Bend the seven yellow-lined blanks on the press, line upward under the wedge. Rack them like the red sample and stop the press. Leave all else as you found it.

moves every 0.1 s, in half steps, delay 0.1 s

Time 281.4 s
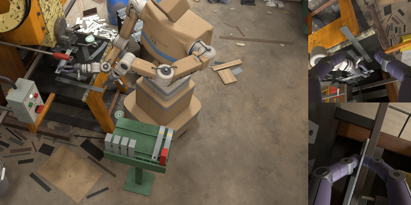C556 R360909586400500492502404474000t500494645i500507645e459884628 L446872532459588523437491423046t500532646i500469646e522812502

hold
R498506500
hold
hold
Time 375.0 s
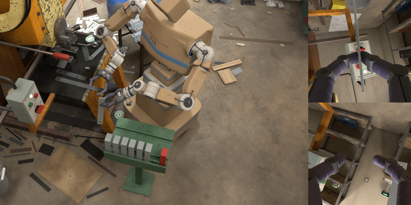C556 R424890529444542429583533454042t500470646i500529647e432867632 L442853483413547487507485401000t500507645i500495646e551843482

L455510542530476504500
L459510541530476504500
L457508544532476503500
L457510544533476505500
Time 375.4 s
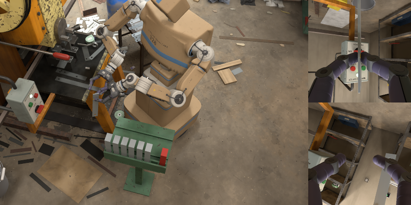C556 R424890529444542429583533454042t500470646i500529647e432867632 L434854492415549483525509404000t500507645i500494646e540845490

L457510544531478506500
L457510544530478504500
L457510542530478504500
L459510539528478504500
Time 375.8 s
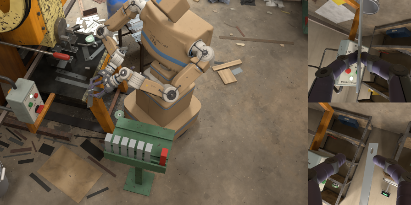C556 R424890529444542429583533454042t500470646i500529647e432867631 L425856501416551480540531414000t500507645i500494646e532847499

L466508531522482502500
L474506524518486503500
L481504518512492503500
L487504511508496501500
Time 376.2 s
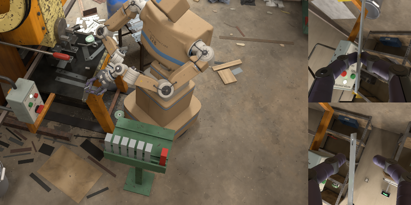C556 R424890529444542429583533454042t500470646i500529647e432867631 L420857507418553478549545425000t500507644i500494646e526846506

hold
hold
hold
hold
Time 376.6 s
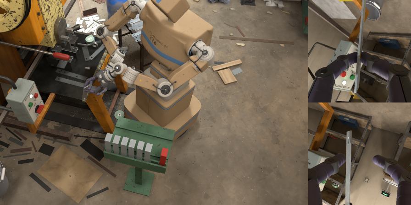C556 R424890529444542429583533454042t500470646i500529647e432867631 L419857508418553478550547427000t500507644i500494646e525846508

hold
hold
hold
hold
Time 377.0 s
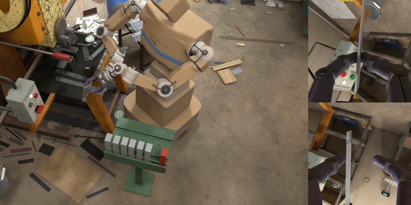C556 R424890529444542429583533454042t500470646i500529647e432867631 L419857508418553478549547427000t500507644i500494646e525846508

hold
hold
hold
R487506493500506502500t500503500i500498500
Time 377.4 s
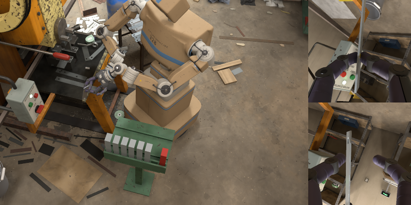C556 R424890529444542429583533454042t500470646i500529647e432867631 L419857508418553478549547427000t500507644i500494646e525846508

R479508486498512504500t500506500i500495500
R468510478496518504500i500495500
R462512475494522506500t500506500i500495500
R460514473494520506500t500506500i500495500
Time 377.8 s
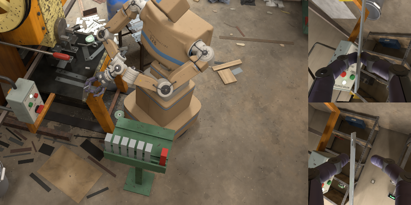C556 R420891526436539434577535446032t500476646i500524647e434867626 L419857508418553478550547427000t500507644i500494646e525846508

R460512475496512504500t500506500i500495500
R464512481498506502500t500506500i500495500
R475512486500502500500t500506500i500495500
R483510489t500506500i500495500
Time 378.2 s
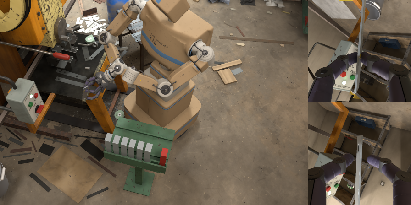C556 R413893522429535439571536439019t500483646i500519647e437868619 L419857508418553478549547427000t500506644i500494646e525846508

R487506493t500506500i500495500
Rt500506500i500495500
Rt500506500i500495500
Rt500506500i500495500
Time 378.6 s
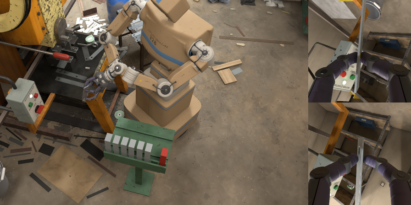C556 R411893521429535439571536439006t500491646i500513647e438868619 L419857508418553478549547427000t500506644i500494646e525846508

R496504500t500504500i500495500
Rt500501499i500498499
Rt500512493i500482491
Rt500522486i500468480
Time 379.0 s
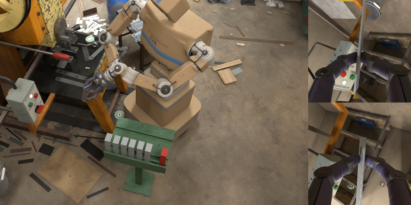C556 R411893521429535438571536439000t500494646i500511647e438868619 L419857508418553478549547427000t500506644i500494646e525846508

Rt500529481i500460471
Rt500527482
hold
hold
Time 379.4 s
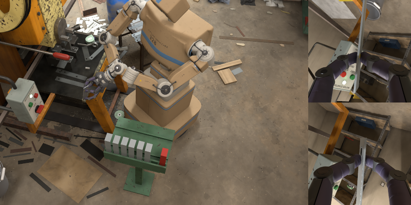C556 R411893521429535439571536439000t500496645i500509646e438868619 L419857508418553478550547427000t500506644i500494646e525846508

hold
hold
R498504500
hold
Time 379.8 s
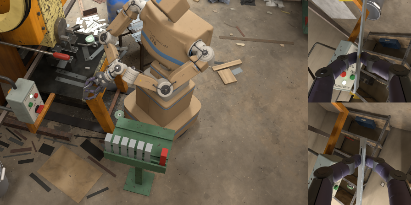C556 R411893521429535439571536439000t500496645i500509646e438868619 L419857508418553478550547427000t500506644i500494646e525846508

hold
hold
Lt500477486i500534477
L496502502t500490495i500516492
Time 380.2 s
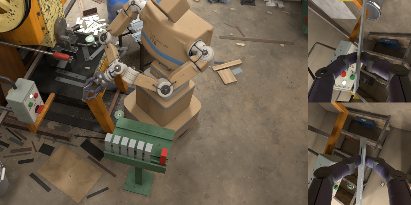C556 R411893521429535439571536439000t500496645i500509646e438868619 L419857508418553478550547427000t500506644i500494646e525846508

L500500502t500501500i500499500
R496504500 L506498504t500503500i500498500
R494510504 L515494507498502498500t500504500i500496500
R491518509498502498500 L521492510496506496500t500515500i500485499
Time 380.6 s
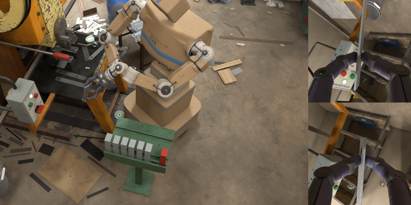C556 R411894521430535438571536439000t500496645i500509646e438868619 L420857509418553478549547427001t500509645i500492647e525847508

R487524515492506497500 L525496514494514494500t500526500i500477500
R484528523485508493500 L527498516491520493500t500520500
R480528532479512490500 L525504516489524491500t500508500i500488500
R477526538475514488500 L522512518487530489500t500500501i500496500e509506491
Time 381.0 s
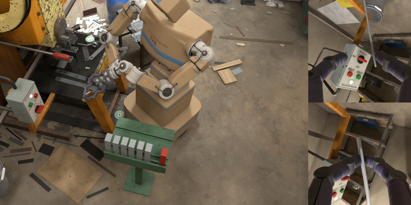C556 R409898525428533439569529434000t500497645i500509646e439870622 L427855512418555484542541419045t500533645i500471646e527850508

R477518538471516486500 L518518519485532487500
R477510538469518486500 L514520519483534487500
R479506538467520485500 L512520519483536487500
R479506538467520485500 L512520519485536487500e508482475
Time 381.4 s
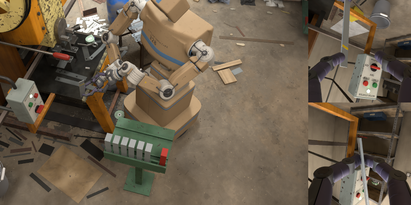C556 R405901533424528442562507422000t500497645i500509646e441874627 L432858516420560497524528407046t500532646i500469646e527849507

R479506538469520486500 L513520517485534487500e511470465
R479506538469520486500 L513518517483534487500e513464459
R479506538467520487500 L514520519483534487500e513460459
R477506536467520489500 L512520519485534487500e511460463
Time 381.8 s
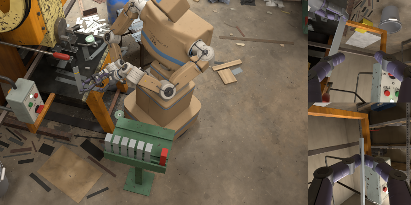C556 R401901541418523447550481415000t500497645i500509646e444877631 L436862521426567508502514401046t500532646i500469646e527843502

R479506536467520489500 L511518517485534487500e511458467
R479506538467520489500e538524503 L514518519485536487500e510458473
R477504536467520491500e550528504 L514518519485536487500e508458477
R477506538469522490500e554528500 L512518519485534487500e505458482
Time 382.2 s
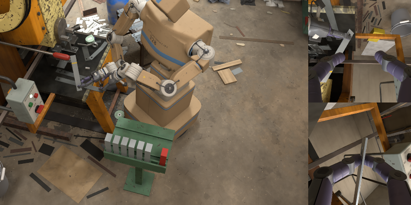C556 R397902550413518454535457417000t500496645i500509646e448880634 L440865525436575517478503403046t500532646i500469646e527833497

R479506538469522492500e552524496 L512518519483534487500e503456486
R479506536467520493500e554522494 L512520519483534487500e503456490
R477506536467522495500e555520490 L512518519485534487500e502460494
R477506538467522495500e553516484 L511516517487532487500e500466498
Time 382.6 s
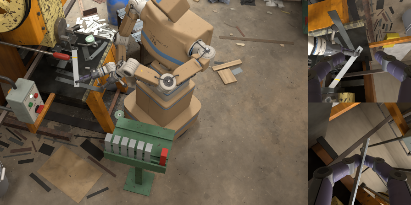C556 R392902558408513464520436426000t500496645i500509646e458885636 L443869529447582522455495411046t500532646i500469646e525823497

R477506538467522495500e541510481 L509516515487528489500e500470498
R477506536468522497500e536506477 L505512512489522493500e504474496
R477506534470522496500e534506471 L501510508494514494500e507482491
R477506536470524496500 L498506504496508496500e507490489
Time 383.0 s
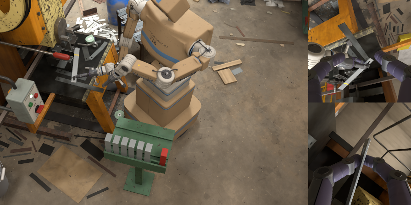C556 R388903566403509477506419441000t500496645i500509645e466887634 L446872532457587524438491422046t500532646i500469646e523815500

R477504536470524496500 L498504502
R477504534470522496500e522498472
R480504530474518496500e526500474
R484504523480514496500 L494502500
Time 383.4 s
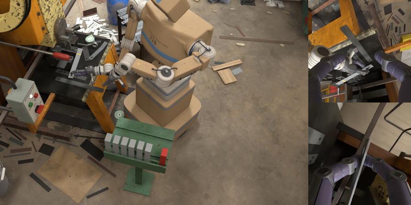C556 R383903574401508491496408461000t500496645i500509645e470888629 L447872532459588523437491423046t500532646i500469646e522814501

R487504515488510497500
R491504509494506498500
R494504504496504500500
hold
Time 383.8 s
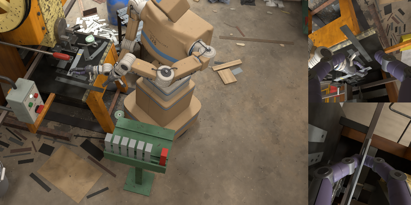C556 R381903577400509497492405470000t500496645i500509645e471887627 L447872533459588523437491423046t500532646i500469646e522814501

R498502498
hold
hold
hold
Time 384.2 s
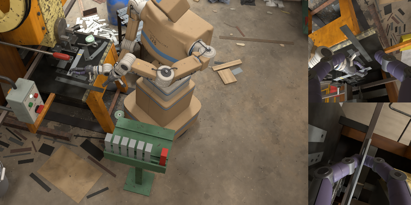C556 R381903577400509497492405471000t500496645i500509645e471887626 L447872533459588523437491423046t500532646i500469646e522814501

hold
L494504498
hold
hold
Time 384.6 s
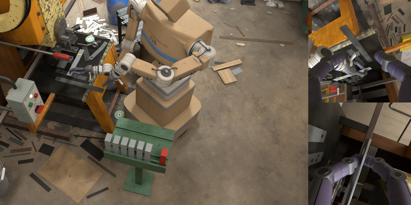C556 R381903577400509497492405471000t500496645i500509645e471887626 L446872532459588523437491423046t500532646i500469646e522814501

hold
hold
hold
hold
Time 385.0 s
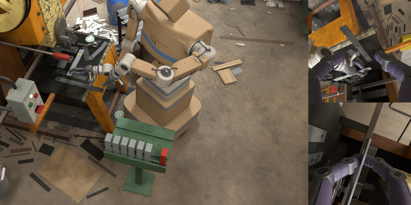C556 R381903577400509497492405471000t500496645i500509645e471887626 L446872532459588523437491423046t500532646i500469646e522814501

hold
R488506503
R475508508500498502500
R457514513500498504500
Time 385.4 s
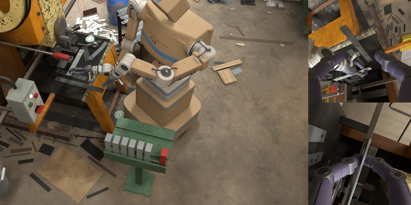C556 R380903577400509497493405471000t500496645i500509645e471887626 L446872532459588523437491423046t500532646i500469646e522814501

R439518519500498506500
R433518519499498508500
R437520521498498506500
R447520518500498504500t500526483i500461471
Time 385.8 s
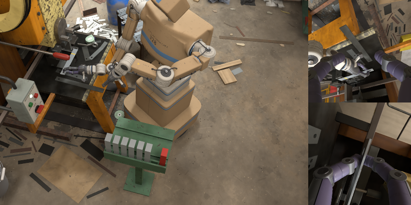C556 R368906581400503496498404472000t500496645i500509645e465886626 L446872532459588523437491423046t500532646i500469646e522814501

R455518516500498502500
R467516517498496502500
R479512514498496500500
R489510511498496500500
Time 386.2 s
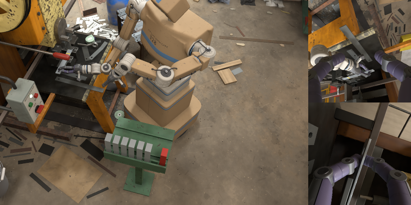C556 R360909585400501494501404473000t500496645i500509645e460884626 L446872532459588523437491423046t500532646i500469646e522814501

R493506507
hold
hold
hold
